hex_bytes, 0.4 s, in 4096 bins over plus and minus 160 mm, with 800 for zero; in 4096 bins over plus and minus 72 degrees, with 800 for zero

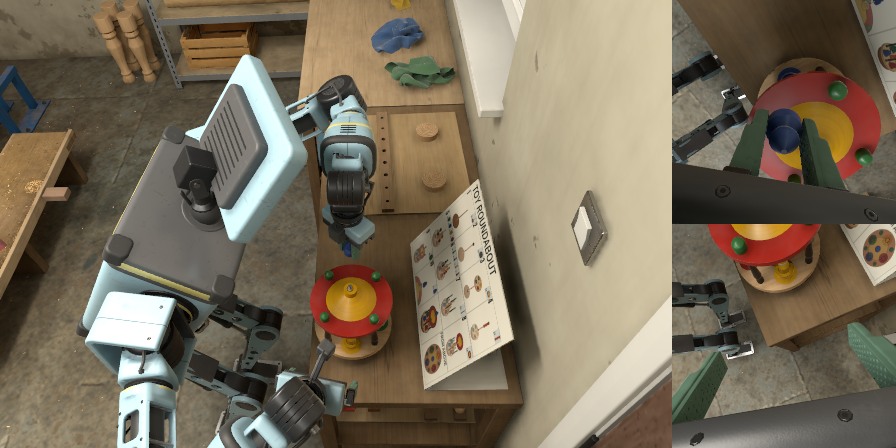R -85 935 367, 12 84 53, 97 1 -23, 110. L -29 946 675, -1 100 1, 70 1 -71, 29. Base. Camera 1190, -5 78 62, 100 6 0

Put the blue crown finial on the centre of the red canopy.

80080080080080080000F58AA4183E7FF7F6742FF5800800800
